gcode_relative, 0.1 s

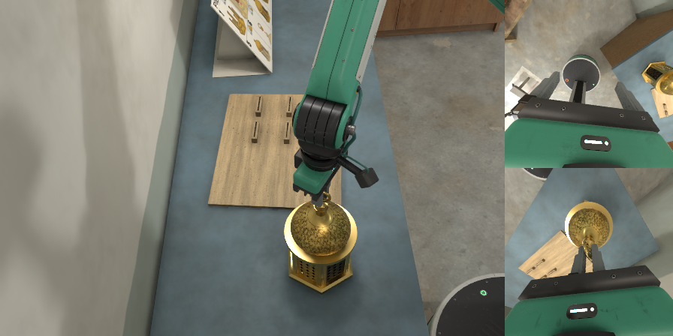R 435 -488 278, 0 -1 -100, 97 26 -1, 12. L 500 -27 400, 0 0 -100, 0 -100 0, 110. Base. Camera 788 -157 1026, -33 -50 -80, -75 65 -10

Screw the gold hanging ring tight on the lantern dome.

T1 G91 G1 X1.1 Y-0.5 Z-0.1 A-0.1 B-0.1 C-11.3 S11.8
